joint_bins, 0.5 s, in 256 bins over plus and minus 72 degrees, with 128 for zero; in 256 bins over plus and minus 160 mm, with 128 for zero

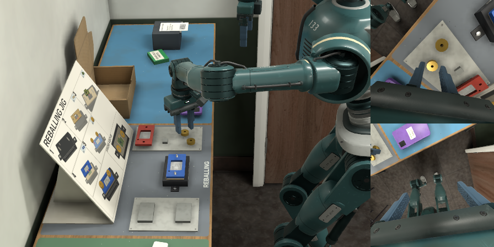R joints 107 40 -82 122 -69 98 -95, 332 -118 1105, 0 0 -100, 0 -100 0, 110. L joints 95 27 -113 89 -85 69 14, 489 116 886, 0 0 -100, 72 69 0, 34. Torso joints 410. Base. Camera 105 1566 1929, 21 -80 -57, -97 -23 -4

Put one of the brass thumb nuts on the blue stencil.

128 128 128 128 128 128 128 255 126 127 128 127 127 127 128 78 128 128 128 128
